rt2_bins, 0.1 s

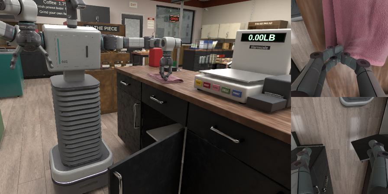R 489 -251 1059, 0 0 -100, 0 100 0, 126, tips 0 -75 146, 12 74 147, -12 74 147. L 430 530 931, 0 0 -100, 21 98 0, 0, tips 0 -1 143, 12 1 145, -12 5 144. Camera 1464 -238 1185, -82 49 -30, 50 86 3

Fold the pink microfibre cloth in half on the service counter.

0 128 128 128 128 128 128 0 128 128 128 128 128 128 128 128 128 128 128 131 128 128 128 255 128 128 128 128 128 128 128 128 128
